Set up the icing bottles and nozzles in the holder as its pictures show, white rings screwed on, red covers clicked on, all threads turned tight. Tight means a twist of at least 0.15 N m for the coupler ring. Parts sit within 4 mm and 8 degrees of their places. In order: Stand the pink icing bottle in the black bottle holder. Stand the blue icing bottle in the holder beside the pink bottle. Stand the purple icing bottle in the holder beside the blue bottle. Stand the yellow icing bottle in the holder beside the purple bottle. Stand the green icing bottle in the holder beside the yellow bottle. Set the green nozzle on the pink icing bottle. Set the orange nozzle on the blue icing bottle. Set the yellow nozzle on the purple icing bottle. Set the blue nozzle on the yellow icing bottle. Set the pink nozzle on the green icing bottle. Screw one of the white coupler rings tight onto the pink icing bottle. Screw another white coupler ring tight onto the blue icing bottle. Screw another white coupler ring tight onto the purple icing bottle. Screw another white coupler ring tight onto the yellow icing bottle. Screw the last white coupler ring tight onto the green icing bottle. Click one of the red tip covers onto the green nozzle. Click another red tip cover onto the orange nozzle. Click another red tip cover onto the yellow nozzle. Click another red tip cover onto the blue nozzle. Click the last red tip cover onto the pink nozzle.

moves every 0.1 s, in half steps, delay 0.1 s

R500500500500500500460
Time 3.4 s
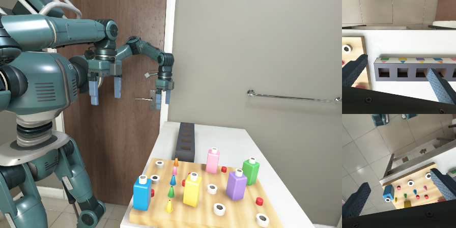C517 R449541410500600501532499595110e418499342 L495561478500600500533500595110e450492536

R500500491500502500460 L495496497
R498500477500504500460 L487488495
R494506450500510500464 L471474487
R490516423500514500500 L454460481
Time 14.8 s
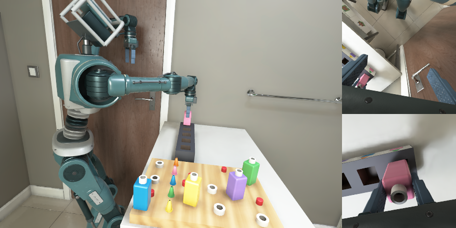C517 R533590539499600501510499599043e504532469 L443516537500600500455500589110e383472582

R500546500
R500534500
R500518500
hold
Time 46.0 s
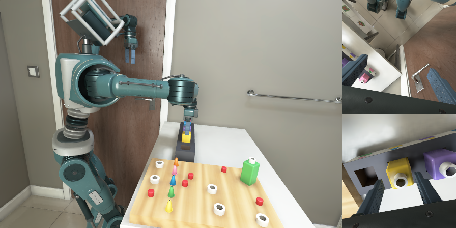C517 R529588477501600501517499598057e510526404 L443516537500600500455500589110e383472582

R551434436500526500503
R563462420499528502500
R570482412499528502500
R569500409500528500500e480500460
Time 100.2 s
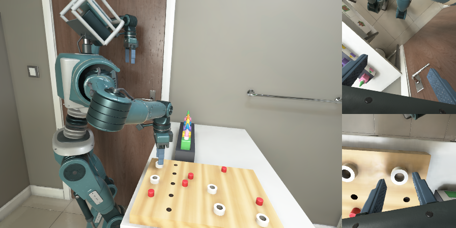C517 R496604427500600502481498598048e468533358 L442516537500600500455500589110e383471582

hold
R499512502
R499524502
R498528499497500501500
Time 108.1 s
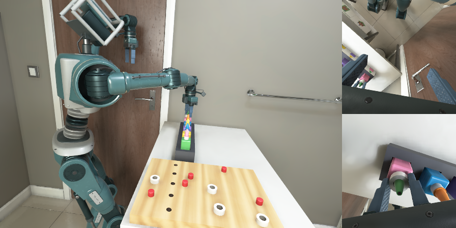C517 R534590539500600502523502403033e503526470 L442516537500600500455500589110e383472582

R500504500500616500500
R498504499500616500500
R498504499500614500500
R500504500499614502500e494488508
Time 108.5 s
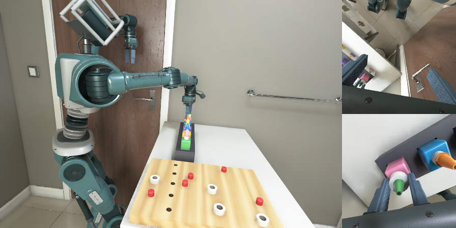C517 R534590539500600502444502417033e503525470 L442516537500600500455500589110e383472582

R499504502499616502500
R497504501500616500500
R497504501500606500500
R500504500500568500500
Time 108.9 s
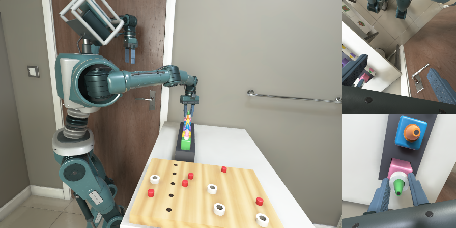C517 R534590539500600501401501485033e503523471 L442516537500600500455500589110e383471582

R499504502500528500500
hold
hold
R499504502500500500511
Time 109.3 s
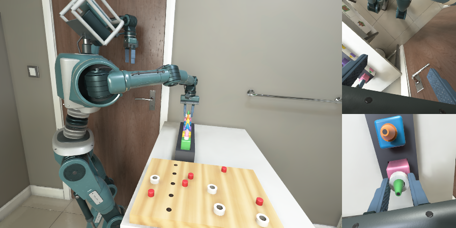C517 R534590539500600501400500505033e502523471 L442516537500600500455500589110e383471582

hold
hold
hold
R499498497500492500500
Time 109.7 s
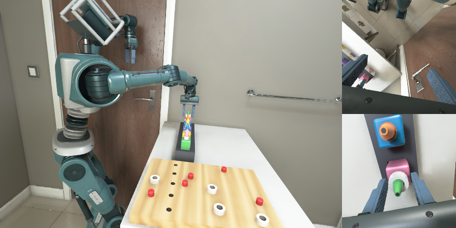C517 R534591539500600501400500505044e502523471 L443516538500600500455500589110e383471582

R501498498500454500500
R500498500500412500500
R500500500499392502500
R500500500499388502500
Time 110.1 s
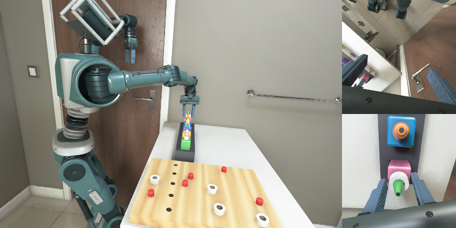C517 R534590539500600501407501464044e503524471 L443516537500600500455500589110e383471582

R499500502500386500500
R500500500501386498500
R500500500500388500500
R501500498500388500500
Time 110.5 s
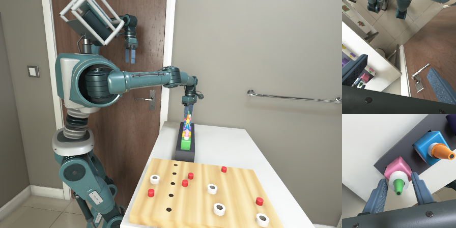C517 R534590539500600502463501407044e503525470 L443516537500600500455500589110e383471582

R500502500500386500500
R500500500500386500500
R500500500498386499500
R500500500500386500500
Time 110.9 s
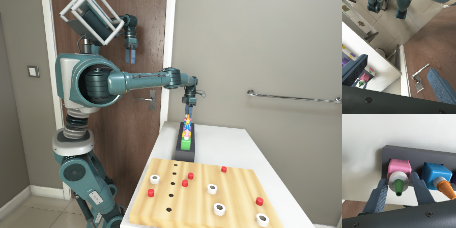C517 R534590539500600501533501406044e503526470 L443516537500600500455500589110e383471582

R500500500500388500500
R501500498500388500500
R500500500500388500500
R500500500500386500500
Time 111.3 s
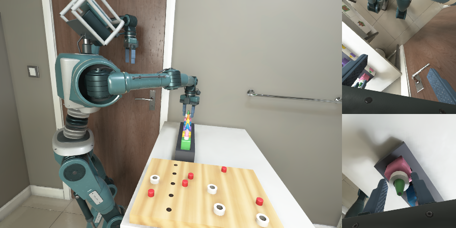C517 R534590539500600501595500470044e504528470 L443516537500600500455500589110e383471582

R500500500500386500500
R500500500500386500500
R500500500500386500500
R500500500500386500500
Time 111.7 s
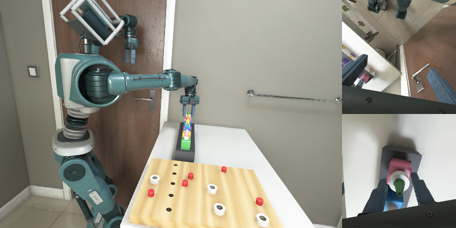C517 R534590539500600501587499550044e504528469 L443516537500600500455500589110e383471582

R500500500500388500500
R500500500498394499500
R500500500498432499500
hold
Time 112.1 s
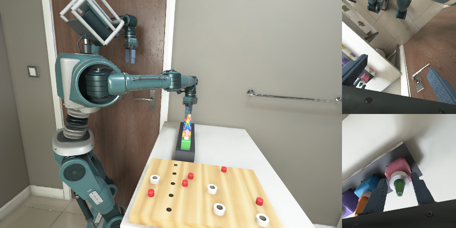C517 R534590539500600501528499596044e504529469 L443516537500600500455500589110e383471582

hold
R500500500500500500482
hold
hold
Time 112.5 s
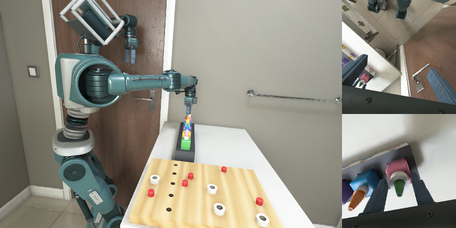C517 R534590539500600501523499597034e504529469 L443516537500600500455500589110e383471582

hold
R501500498500508500500
R501500498500546500500
R500500500500588500500
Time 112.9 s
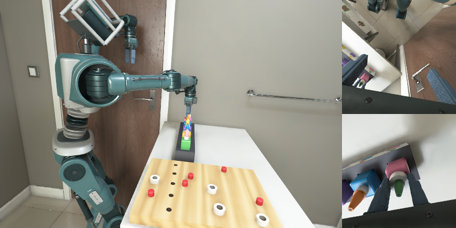C517 R534590539500600501525499597032e504529469 L443516537500600500455500589110e383471582

R500500500500610500500
R500500500500614500500
R501500498500616500500
R501500498500616500500e499492497
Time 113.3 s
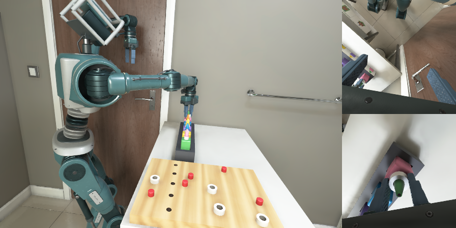C517 R534590539500600501582500557032e504529470 L443516537500600500455500589110e383471582

R501500498501614498500
R500500500501616498500
R500500500500614500500
R500500500500614500500
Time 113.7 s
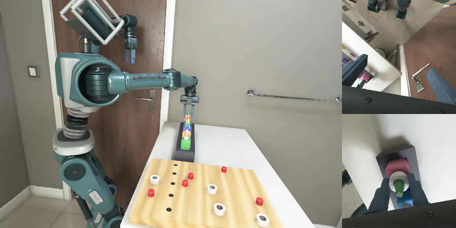C517 R534590539500600502594501467032e504528469 L442516537500600500455500589110e383471582

R501500498498614499500
R501500498498616499500
R501500498498616499500
R501500498498614499500e495486502
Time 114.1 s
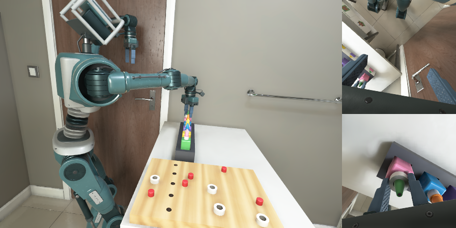C517 R534590539500600502549502413032e504527470 L443516538500600500455500589110e383471582

R501500498498614499500
R501500498498614499500
R499500497498614499500
R499500497498616499500
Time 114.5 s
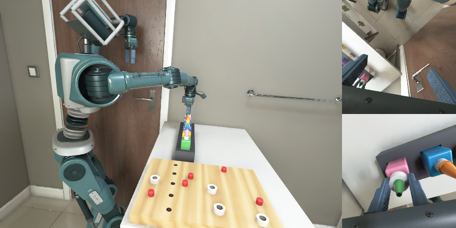C517 R534591539500600502459501409032e503525470 L443516538500600500455500589110e383471582

R499500497500616500500
R499500497500614500500
R500500500499614502500
R500500500497606501500
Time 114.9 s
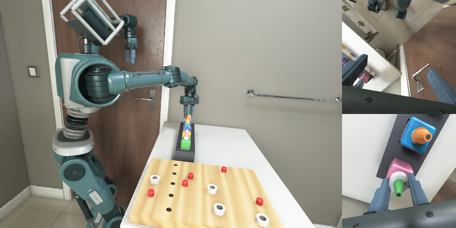C517 R534591539500600502405501469032e503524470 L443516537500600500455500589110e383471582

R498500499497568501500
R498500499500528500500
hold
hold
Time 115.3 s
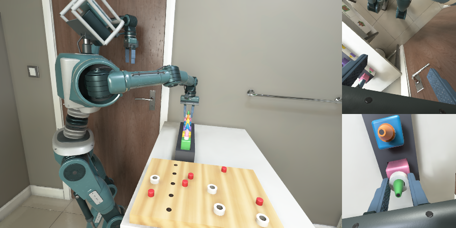C517 R534591539500600502401500510032e503524470 L443516537500600500455500589110e383471582

R498500499497500501512
hold
R498500499500498500500
hold
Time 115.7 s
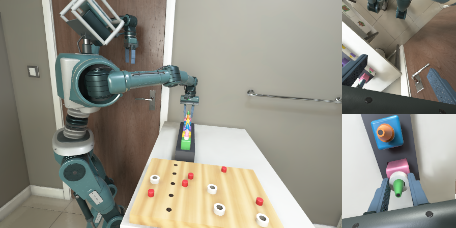C517 R534591539500600501401500510032e503524471 L443516537500600500455500589110e383471582

hold
hold
R500500500500494500500
R500500500500454500500
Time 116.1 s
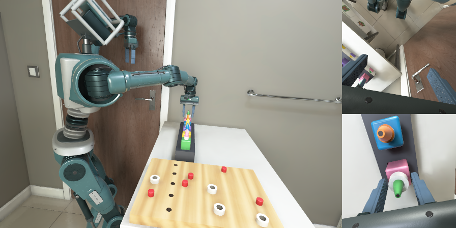C517 R534591539500600501400500509044e503524470 L443516537500600500455500589110e383471582

R502500501500412500500
R503500499497390501500
R500500500498386499500
R497500501500386500500
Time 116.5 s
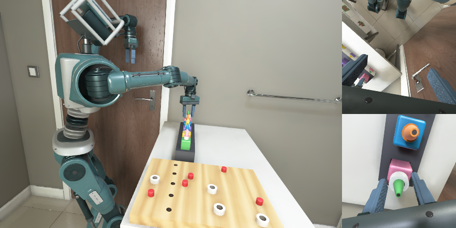C517 R534591539500600501414500449044e503525471 L443516537500600500455500589110e383471582

R500500500500386500500
R501500498500384500500
R500500500500384500500
R500500500500386500500
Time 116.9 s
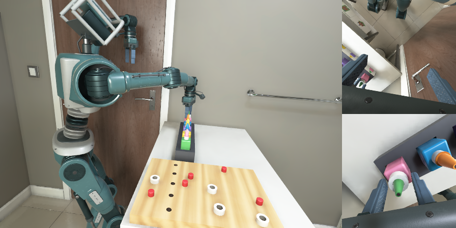C517 R534591539500600501480501402044e504526470 L443516537500600500455500589110e383471582

R500500500500386500500
R503500499500384500500
R500500500500384500500
R500500500500386500500
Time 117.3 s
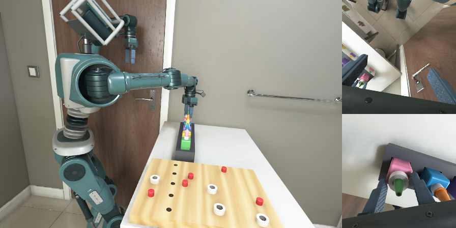C517 R534591539500600501559501419044e504527469 L443516537500600500455500589110e383471582

R500500500498386499500
R500500500498384499500
R499500502500384500500
R500500500500386500500
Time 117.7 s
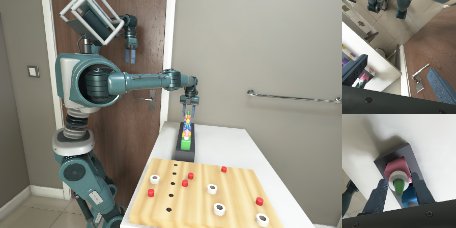C517 R534591539500600501598500480044e504528470 L443516537500600500455500589110e383471582

R500500500500386500500
R500500500499386502500
R500500500499384502500
R500502500500386500500
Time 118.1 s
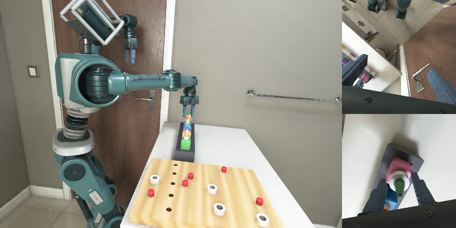C517 R534591539500600501581499559044e504529469 L443516537500600500455500589110e383471582

R500502500500386500500
R500500500500384500500
R500498500500384500500
R500500500500384500500
